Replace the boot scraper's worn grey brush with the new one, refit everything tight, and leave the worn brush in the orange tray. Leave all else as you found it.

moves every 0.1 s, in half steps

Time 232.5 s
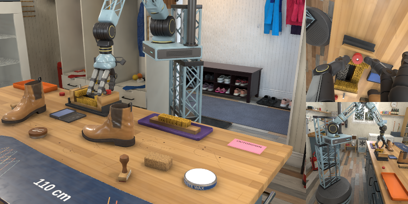C517 R443599625500600500460500408041t500467676i530624657m500531678r470618663e478448699

R501500499501608501500r500505496
R500500500501604501500r500505496
R499500501500590503500
R501500501499570501500
R501500501500538500500r500502498
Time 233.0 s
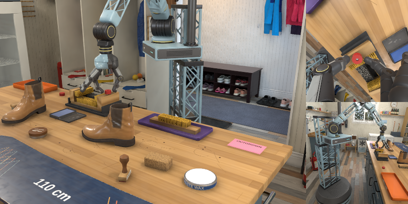C517 R443599625500600500402500479041t500467676i530624657m500531678r470623659e489449694

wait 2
R500498500
hold
R500500500500500500500
R499500501
R499498501
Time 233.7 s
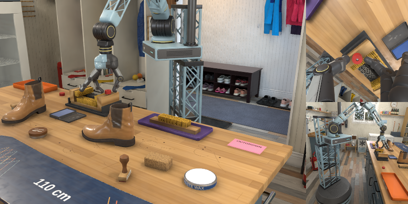C517 R443599625500600500401500484041t500467676i530624657m500531678r470623659e489449694

hold
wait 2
Rt500502500m500498500r500502498
Rt500505500m500495500
Rt500505500m500495500
Rt500505500m500495500
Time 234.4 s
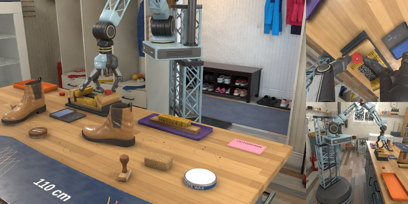C517 R443598625500600500401500484031t500472676i530624657m500526678r470622659e489449694

Rt500505500m500495500
Rt500505500m500495500
Rt500503499m500496499r500502498
Rt500508497i500495504m500488495r500499500
Rt500513495i500493506m500480492r500496504
Rt500514495i500492506m500478492r500493505
R500498500500494500500t500514495i500492506m500478492r500493505
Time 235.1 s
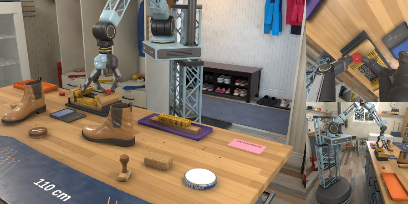C517 R443599625500600500401500484025t500475676i530618662m500523678r470616664e489449694

R500498500500470500500i500492506r500492506
R500498503500442500500t500514495i500492505r500492505
R499498501499418499500i500492505r500493505
R499498501499402499500i500492505r500496502
R499498501499396499500i500492505r500496502
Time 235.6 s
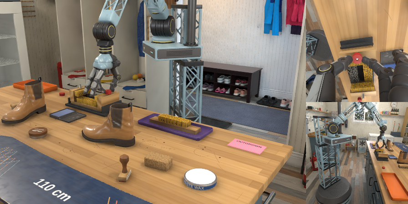C517 R442599625499600500431500427025t500475675i530605671m500523678r470605672e482448697

R499498501499394499500i500492505r500499500
R499498501499394499500i500492504r500496502
R499498501499396499500r500495502
R499496501499396499500e460502520
R499496501499396499500i500498501r500495502
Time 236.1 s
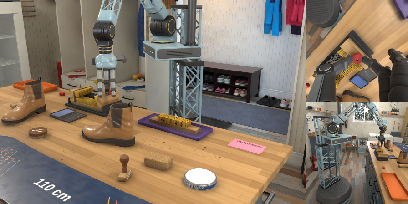C517 R442599625500600499520499402025t500475675i530596676m500524678r470599674e470448703

R499496501500396500500r500495502
R499496501500396500500
R499496501499396499500
R499496501499396499500
R499496501499396499500
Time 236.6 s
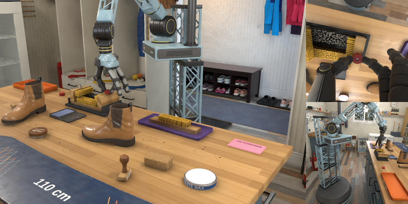C517 R442599625500600499591500459025t500476675i530595676m500524678r470595676e458451709

R497496500500398500500
R497496500500400500500
R499496501500400500500
R499496501499400499500
R499496501499400499500
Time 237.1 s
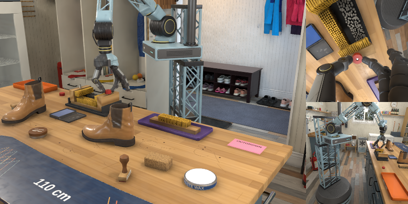C517 R443599625501600500588500547025t500476675i530595676m500524678r470595676e446456714

R499494501500400500500
R499494501500400500500
R500494500500402500500
R499498501499410499500
R499498501500422500500
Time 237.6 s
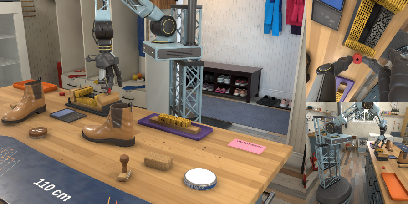C517 R443598625500600500522500598025t500476675i530595676m500524678r470595676e435462719

R499498501500450500500m500476491
R500500500500478500500
hold
hold
R500484500
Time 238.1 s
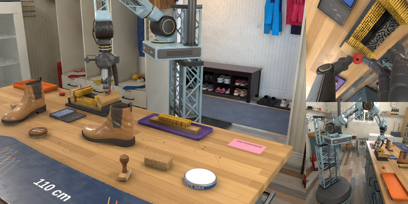C517 R443597625500600500505500600025t500476675i530595676m500524678r470595676e433464720

R500466500500504500500
R500458494500514500500
R501466484500526500500
R502486462500550500500
R500506443501574499500
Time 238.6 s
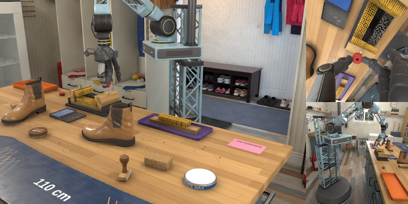C517 R442590621500600500524500597025t500476675i530595676m500524678r470595676e437461720

R501520433501590499500
R499524429501596501500
R501526431500598503500
R501530433500598503500
R498538439499596501500
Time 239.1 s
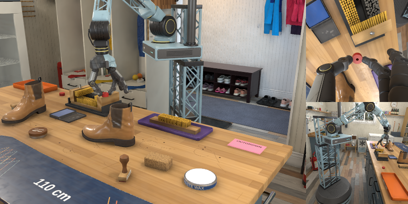C517 R442597602501600500593499537025t500476675i530595676m500524678r470595676e446467702

R500544446499596501500
R499554453499598501500
R499560456501598501500
R500564465501590501500
R500564473499568501500
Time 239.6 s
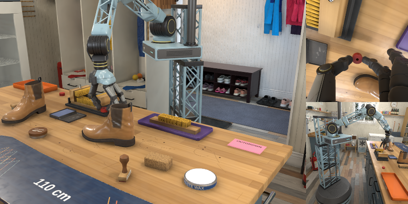C517 R442612590501600501590500455025t500476675i530595676m500524678r470595676e456478686

R501560484499542501500
R500554494499520501500
R500540500
R499520501
hold
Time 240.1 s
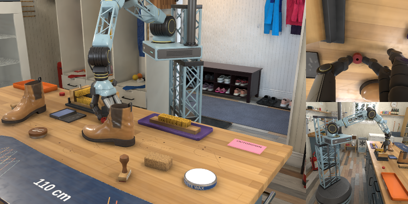C517 R442622588500600500583500444025t500476675i530595676m500524678r470595676e458486681

hold
hold
Rt500507498m500485495
Rt500501500m500497500
Rt500499500m500501500
hold
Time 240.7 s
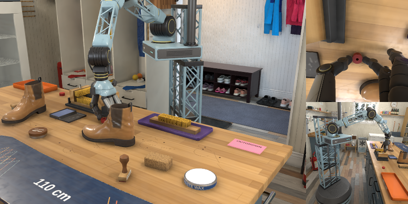C517 R442622588500600500583500444029t500474676i530595676m500526679r470595676e457486681

Rt500500499m500500499
Rt500499500m500500499
Rt500496500m500504500
Rt500491500i500513493m500508500r500514493
Ri500517491r500520489
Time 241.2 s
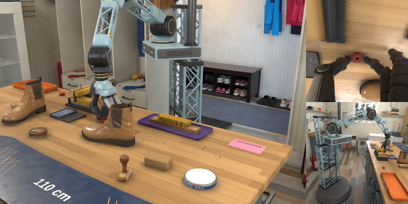C517 R442622588500600500583500444039t500469676i530601673m500531678r470602673e457486681

Ri500520487m500504500r500520488
Ri500516489m500501500r500516489
Ri500513490r500511491
Rr500507494
R501498501i500503497r500503497
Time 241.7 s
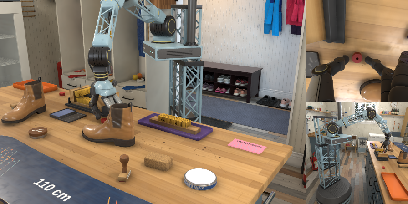C517 R442622588500600500583500444046t500465676i530622659m500534678r470621661e457486681

R501490501i500502498r500503497
R500472500i500503497r500505496
R499456501i500504496
R499454501
R501466501i500505496
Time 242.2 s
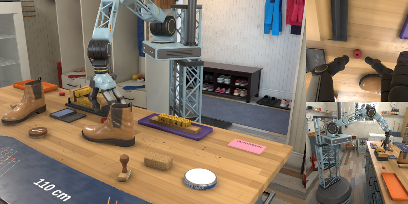C517 R442614589500600499583500444046t500465676i530622660m500534678r470623658e458481683

R500482500
R500494500i500503497
hold
hold
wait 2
Rt500494502i500496503m500505501r500499501
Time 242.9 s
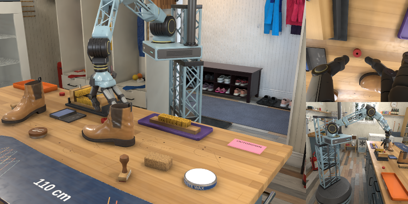C517 R442612588500600499583500444046t500465676i530625656m500534678r470623658e458480684

Rt500477506i500487511m500522505r500490508
Rt500460505i500476517m500536504r500477516
Rt500451498i500471517m500547498r500476515
Rt500463495m500532496r500480511
Rt500479495i500488505m500521495r500487506
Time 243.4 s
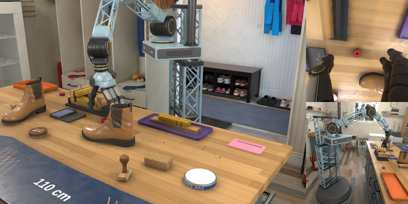C517 R442613588500600500583500444147t500414678i530594677m500584680r470596676e458480684

Rt500490496
Rt500495498
Rt500498499i500497501m500500499r500497501
R499488501494514497500t500502500i500494501m500496500r500494500
R500476503487530494500t500507500i500491500m500492500r500492500
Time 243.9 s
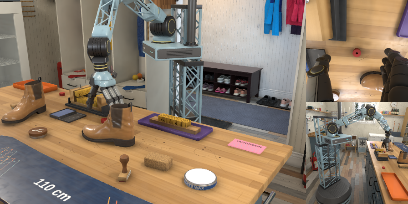C517 R442612588500600498581499441152t500409676i530588678m500588678r470588679e458479685

R499456504480554487500t500510500i500490500m500490500r500491500
R500444506474572481500t500510500i500490500m500490500r500490500
R499434504470588476500t500509500i500490500m500490500r500490500
R500430506470594473500t500507499i500490499m500490499r500490499
R499434510472598469500t500506499i500489499m500489499r500490499
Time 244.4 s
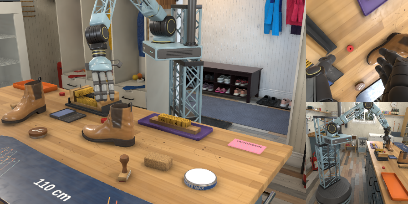C517 R442596589507595469517468407122t500424676i530569678m500569678r470570678e457462698

R501442517473598467500t500506500i500490500m500489500r500490500
R497454530476598464500t500507500i500490500m500490500r500490500
R498466541477596463500t500509499i500489500m500489500r500489500
R494482554481598461500t500510499i500488500m500489500r500489500
R493492564483598463500t500510499i500488500m500489500r500488500
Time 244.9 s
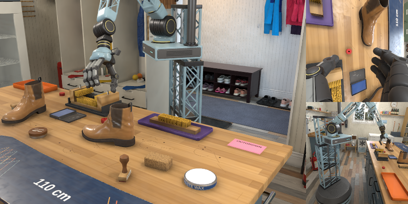C517 R441587598497584446429460441095t500435676i530553678m500553678r470554678e462446712

R495498568484596464500t500509500i500495500m500495500r500495500
R496502570483596465500t500510500i500495500m500495500r500495500
R495506568481596467500t500510500r500496500
R495512568482594470500t500499500i500499500m500499500r500499500
R497518562482586473500t500504500i500497500m500496500r500496500e485498516
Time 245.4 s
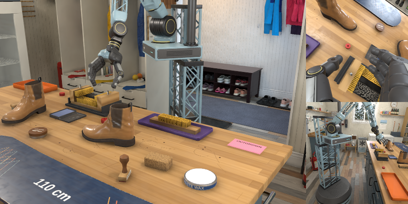C517 R439587615476579444403482516079t500445676i530547678m500547678r470548678e465439720

R497520554482578475500i500499500m500499500r500499500
R496518540486560482500t500505500
R498514526491540489500t500501500
R502508513494520495500t500506500i500497500m500497500r500497500
Rt500501500i500501500m500501500r500501500
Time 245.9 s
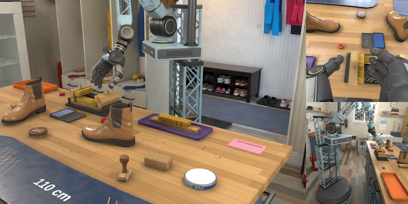C517 R438591625461577449421500561072t500450676i530545678m500545678r470546678e461441721

Rt500501500i500501500m500500501r500499500
Rt500501500m500501500r500501500
R500500497500500500500
hold
R499506501
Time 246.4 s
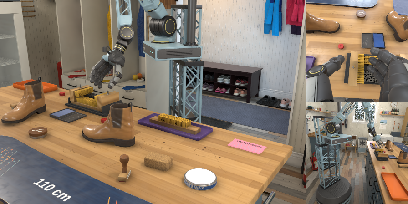C517 R438592624461577449421500561072t500451676i530546678m500546678r470546678e460441721

R499524504500502500500
R499544504
R499554501
R499552501
R500546503
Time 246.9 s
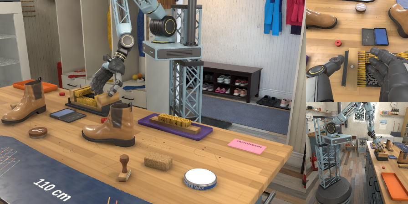C517 R438603625461577450421500562072t500451676i530546678m500546678r470546678e453448716

R501536501
R500518500
hold
hold
hold
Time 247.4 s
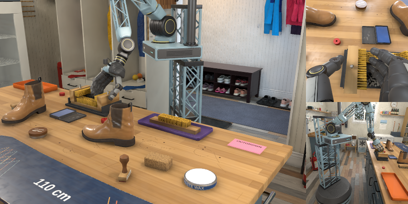C517 R438606625461577450421500562072t500451676i530546678m500546678r470546678e450452714

Rt500503500i500497500m500497500r500497500
Rt500505500i500495500m500495500r500495500
Rt500505500r500495500
Rt500505500i500495500m500495500r500495500
Rt500505500i500495500m500495500r500495500
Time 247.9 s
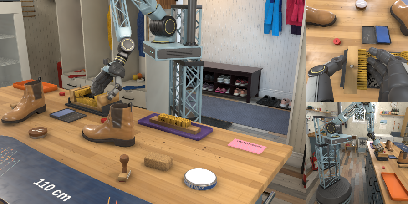C517 R438606625461577450421500562061t500456676i530541678m500540678r470540678e450452714

Rt500505500i500495500m500495500r500495500
Rt500505500i500495500m500495500r500495500
Rt500505500i500495500m500495500r500495500
Rt500499500i500495500m500501500r500499500
Rt500499500i500495500m500501500
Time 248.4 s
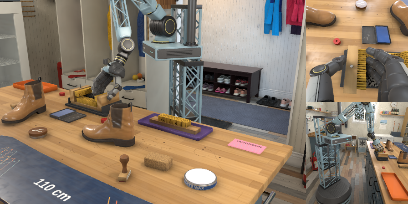C517 R438606625461577450421500562055t500459676i530533678m500537678r470537678e450452714

Ri500495500
Ri500495500
Ri500495500
Ri500495500
Rt500502500i500499500m500499500r500498500
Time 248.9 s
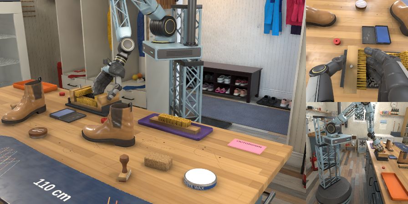C517 R438606625461577450421500562056t500458676i530528678m500538678r470537678e450452714

Rt500508498i500498499m500496499r500495499
Rt500514497i500495498m500493498r500492498
Rt500516497i500493498m500493499r500492498
R500494500t500515497i500492498m500493499r500491498
R500476500i500491498
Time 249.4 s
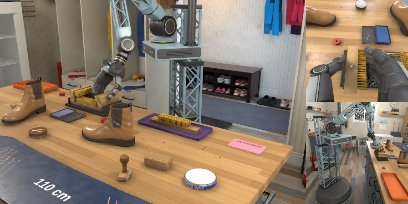C517 R438606625461577450421500562052t500461676i530528678m500536678r470536678e450452714

R500460500m500492499
R501450501
R501450501
R500448500
R500448500
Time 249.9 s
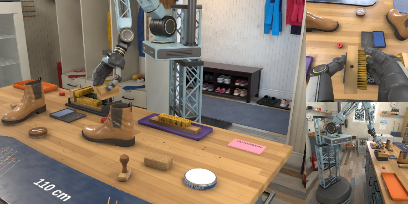C517 R438593625461577450421500562052t500460676i530528678m500536678r470536678e458443720

R500450500
R501452499
R504452496
R515462487
R534490471
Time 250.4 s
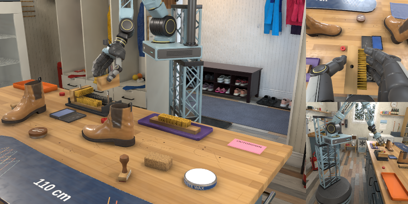C517 R440582623461577449421500562052t500460675i530528678m500536678r470536678e467435725

R550518454
R564538442
R568544437
R568550440
R564556442500500500500
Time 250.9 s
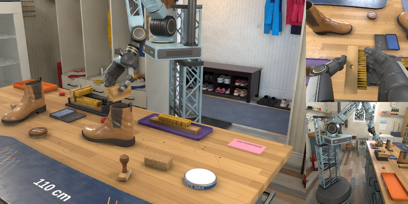C517 R456593608461577450421500562052t500460676i530528678m500536678r470536678e470444709

R560566446
R552570455
R535568470
R519562482
R508552494
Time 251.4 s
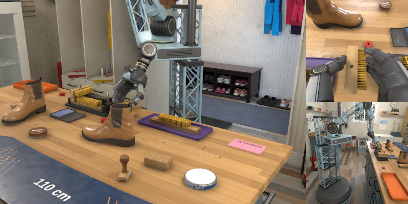C517 R466611598460577450421500562052t500460676i530528678m500536678r470536678e469460692

R501538501
R500518503
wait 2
Rt500512498i500492498m500494499r500492499
Rt500505499i500497499m500497499r500497499
Rt500499500i500501500m500501500r500501500
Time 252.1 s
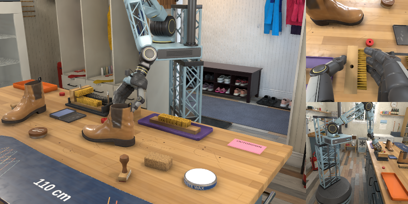C517 R466614599461577450421500562052t500460676i530528678m500536678r470536678e468464690

hold
Rt500499500i500501500m500501500r500501500
Ri500502500m500501500r500501500
Rt500498500i500503500m500502500r500502500
Rt500494500i500507500m500506500r500506500
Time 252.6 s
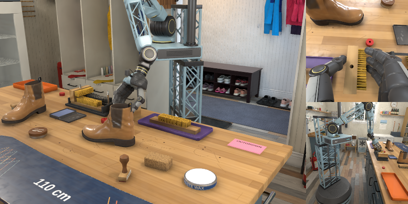C517 R466614599461577450421500562057t500458676i530530678m500538678r470538678e468464690

Rt500489500i500513500m500509500r500509500
Rt500492500i500514500r500507500
Rt500496500m500504500
Rt500501500
hold
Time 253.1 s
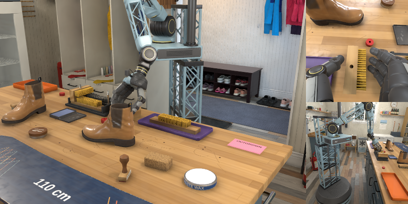C517 R466614599461577450421500562072t500451676i530546678m500546678r470546678e468464690

hold
R500496500
R500480500
R499458501
R500442503
R499434501
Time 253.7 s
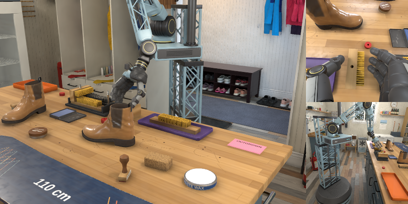C517 R466606599461577450421500562072t500451676i530546678m500546678r470546678e470458693

R489436509
R474438520
R454442539
R438448554
R425456562
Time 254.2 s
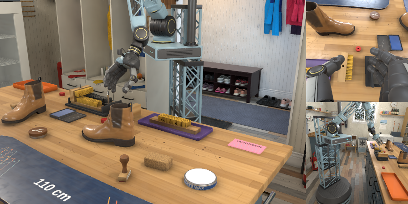C517 R455591608461577450421500562072t500451676i530546678m500546678r470546678e471445707

R421462566
R420470568
R418478569
R418488569
R418496569
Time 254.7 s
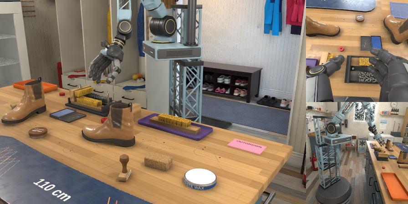C517 R434585625461577450421500562072t500451676i530546678m500546678r470546678e465436724

R417500571
R417500571
R416500569
R418504569
R421514566
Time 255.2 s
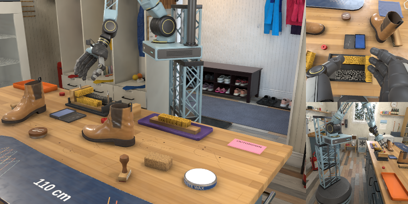C517 R413585644461577450421500562072t500451676i530546678m500546678r470546678e454435739

R424524563
R440528551
R458524535
R478514518
hold
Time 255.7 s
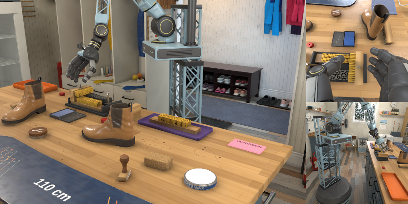C517 R401591654461577450421500562072t500451676i530546678m500546678r470546678e443440749

hold
hold
R500520500
R499540499
R499554499
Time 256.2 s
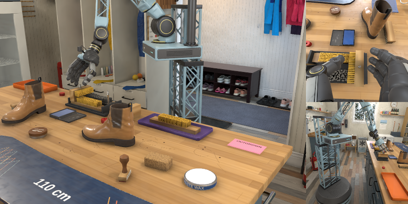C517 R401596653461577450421500562072t500451676i530546678m500546678r470546678e439443748

R500552500
R501548501499500501500
R500540500
R500524500
hold
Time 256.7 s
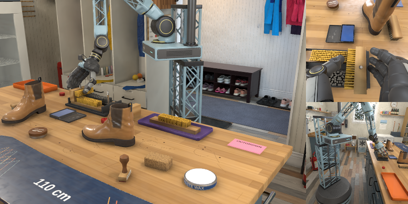C517 R401606653460577450421500562072t500451676i530546678m500546678r470546678e430453746

hold
hold
Rt500502500i500498500m500498500r500498500
Rt500505500i500495500m500495500r500495500
hold
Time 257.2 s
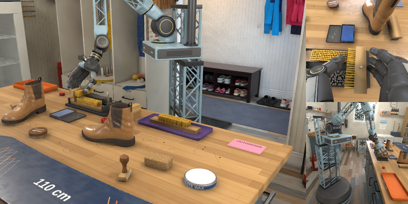C517 R401606653460577450421500562069t500453676i530544678m500544678r470544678e430453746

Rt500505500i500495500m500495500r500495500
Rt500505500i500494500m500495500r500495500
Rt500505500m500495500r500495500
Rt500505500i500494500m500495500r500495500
Rt500505500i500494500m500495500r500495500
